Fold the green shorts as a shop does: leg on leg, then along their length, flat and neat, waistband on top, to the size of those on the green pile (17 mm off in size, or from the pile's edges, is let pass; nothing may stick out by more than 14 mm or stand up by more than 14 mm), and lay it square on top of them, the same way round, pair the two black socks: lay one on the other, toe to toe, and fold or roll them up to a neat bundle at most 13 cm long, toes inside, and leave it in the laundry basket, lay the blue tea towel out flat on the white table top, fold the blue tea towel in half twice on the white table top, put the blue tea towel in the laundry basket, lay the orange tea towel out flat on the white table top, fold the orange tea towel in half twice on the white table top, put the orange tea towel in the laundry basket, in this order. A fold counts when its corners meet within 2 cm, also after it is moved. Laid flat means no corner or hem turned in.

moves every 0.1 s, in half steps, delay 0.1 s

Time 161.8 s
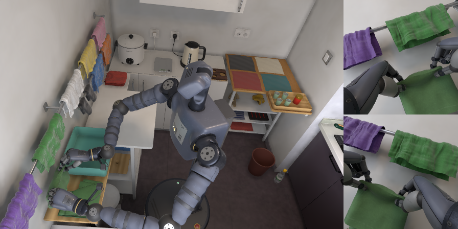C547 R388768405427555460439420500000t516534625i517553626m507545563r490543556l478542551e444763505 L388768376427555541560580501000t514464625i517447626m507455563r490457556l478458551e515761340

R494506500 L492506498
R488512499501498502500 L486512498
R482520499 L482520499498500501500
R479526500 L480528499
R484528500499500502500 L484530500499500502500
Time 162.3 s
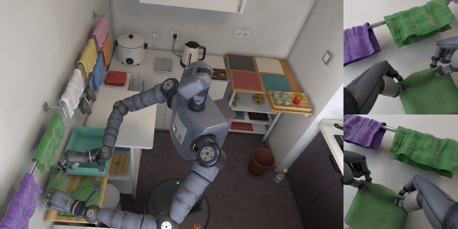C547 R385771404427555459440420499000t516534625i517553626m507545563r490543556l478542551e445763505 L385771375427555540560580500000t514464625i517447626m507455563r490457556l478458551e512762343

R492528500499500504500 L490528499e492528529
R502526501 L502524499499500502500e502528521
R512522501 L513524499499500502500e511524511
R525520499501500502500 L523520498e522522502
R534520499 L533520501499500502500e530524496
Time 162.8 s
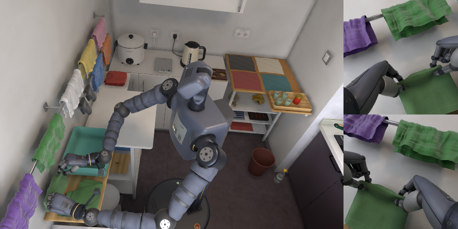C547 R384779404426553459442419500000t516534625i517553626m507545563r490543556l478542551e446766504 L384779375426554540559581500000t514464625i517447626m507455563r490457556l478458551e511769349

R537520500 L538520498499500504500e537524494
R537520500499500502500 L538520498
R535520499 L535520499
R533520501e508510502 L534520499
R531522500 L531520500
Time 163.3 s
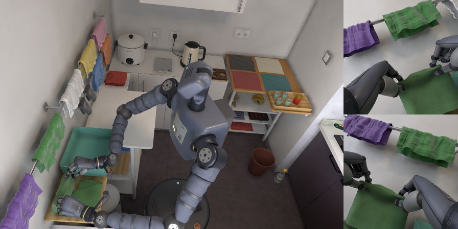C547 R394784404425552459443418500000t516534625i517553626m507545563r490543556l478542551e450771504 L394784375425553540557582500000t514464625i517447626m507455563r490457556l478458551e520775348

R531520500 L531522500
R531520500 L531522500
R531522500 L531522500
R529522500 L529520500
R529522500 L529520500
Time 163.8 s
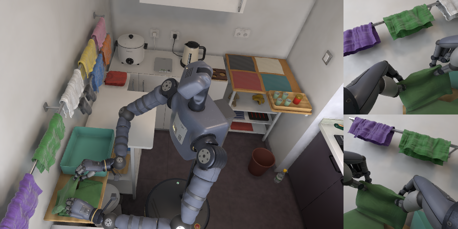C547 R402790404425552459443418500000t516534625i517553626m507545563r490543556l478542551e453774504 L402790375425553540557582500000t514464625i517447626m507455563r490457556l478458551e529779347

R529522500 L530522498
R529522500 L530524498
R529524500e509510498 L529524500
R529524500 L527524499
R529524500 L527524499
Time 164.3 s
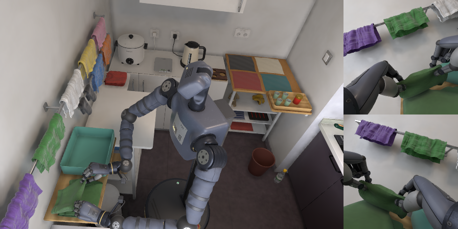C547 R410796404425552459443418500000t516534625i517553626m507545563r490543556l478542551e456778503 L410796375425553540557582499000t514464625i517447626m507455563r490457556l478458551e536783348

R529524500 L529524500
R529524500 L529522500
R529524502501500498500 L529522500
R529522502 L529522500501500498500
R527522499 L529524500
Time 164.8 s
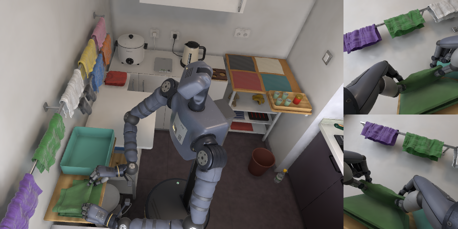C547 R417802404425553459442418500000t516534625i517553626m507545563r490543556l478542551e460782503 L417803375425553540558582500000t514464625i517447626m507455563r490457556l478458551e543787350

R527522499501500498500 L527522499
R527520499e509506496 L525520499
R523516500 L521516500501500498500
R515512500 L515512500
L508506500
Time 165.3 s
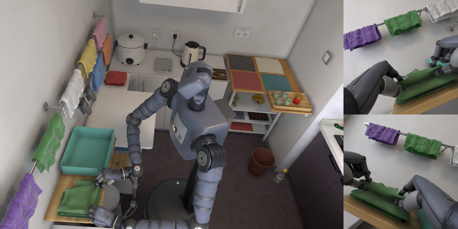C547 R424808404426553459442419499000t516534625i517553626m507545563r490543556l478542551e463785502 L424808375426554540559581500000t514464625i517447626m507455563r490457556l478458551e550788352

R502502501
hold
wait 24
R504500501 L502500501
R506500502499500498500 L504500499
R506500502 L506500500500502500500
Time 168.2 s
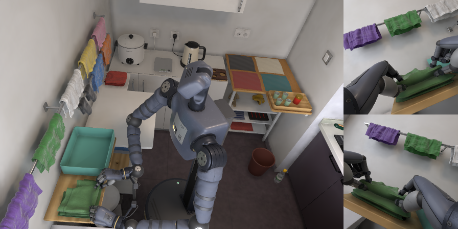C547 R425808404426554459442419499000t516534625i517553626m507545563r490543556l478542551e464785501 L424808375426554540559581500000t514464625i517447626m507455563r490457556l478458551e551789352

R506500502500502500500
R504500501500502500500 L502502501
R502500501
hold
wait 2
L500496500t504473489i505527487m500500501
